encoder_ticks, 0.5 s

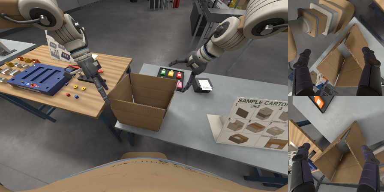R joints 130 32 -126 108 -43 15 -36, 462 -166 317, 29 32 -90, -84 -37 -40, 126, tips 0 -75 146, 0 74 146. L joints 121 27 -114 94 -65 50 8, 355 159 318, -30 -32 -90, 84 37 -41, 126, tips 0 75 146, 0 -74 147. Torso joints 535. Base. Head 0 52. Camera 96 0 637, 61 0 -79, 0 -100 0
3531,2408,619,3276,1554,2216,1642,126,0,-75,146,0,74,146,3429,2358,746,3122,1310,2612,2143,126,0,75,146,0,-74,147,535,0,0,2048,2047,2640

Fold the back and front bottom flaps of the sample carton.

3453,2335,636,3238,1576,2156,1668,126,0,-74,146,0,74,147,3355,2336,792,3163,1357,2522,2227,126,0,75,146,0,-73,147,535,0,0,2048,2045,2641
